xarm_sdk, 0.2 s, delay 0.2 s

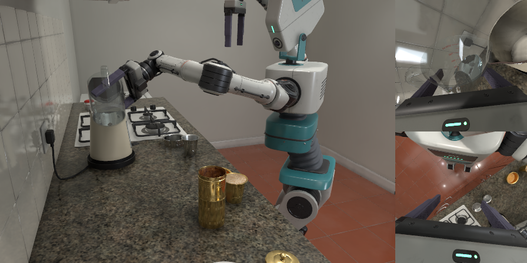R 300 56 431, 0 0 -100, 0 100 0, 128. L 534 604 254, 29 83 -48, 23 -55 -80, 115. Camera -182 1325 492, 43 -84 -32, -89 -46 0
right.set_servo_cartesian([300.2, 55.6, 430.6, -180.0, 0.0, 180.0])
right.set_gripper_position(850)
left.set_servo_cartesian([534.0, 604.4, 254.1, -120.9, -20.4, -7.8])
left.set_gripper_position(764)

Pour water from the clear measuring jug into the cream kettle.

right.set_servo_cartesian([299.9, 55.0, 430.7, -180.0, 0.0, 180.0])
left.set_servo_cartesian([534.1, 602.6, 258.2, -117.3, -16.0, -8.6])
left.set_gripper_position(697)
